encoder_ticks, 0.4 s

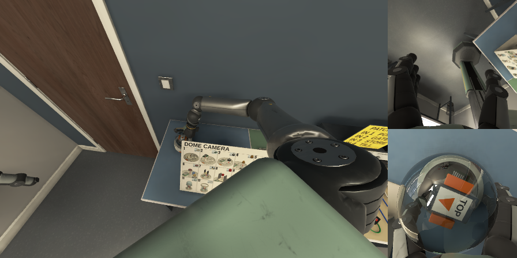R joints 57 45 -76 81 -65 -12 131, 550 -242 33, 8 22 -97, 97 -23 3, 112, tips 0 -68 145, 23 78 144, 0 62 146, -23 79 145. L joints 162 53 -133 128 -84 41 -118, 380 301 467, 0 0 -100, 0 -100 0, 126, tips 0 76 145, 23 -74 147, 0 -74 147, -23 -74 147. Torso joints 859. Base. Camera 118 -39 758, 53 -32 -78, -52 -86 0
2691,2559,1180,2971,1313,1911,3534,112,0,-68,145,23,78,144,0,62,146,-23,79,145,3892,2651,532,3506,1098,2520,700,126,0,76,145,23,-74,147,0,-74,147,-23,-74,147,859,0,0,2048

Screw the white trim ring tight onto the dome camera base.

2690,2561,1181,2977,1306,1910,3543,97,0,-63,146,23,78,145,0,51,148,-23,79,145,3893,2650,532,3506,1097,2521,700,126,0,76,145,23,-74,147,0,-74,147,-23,-74,147,859,0,0,2048
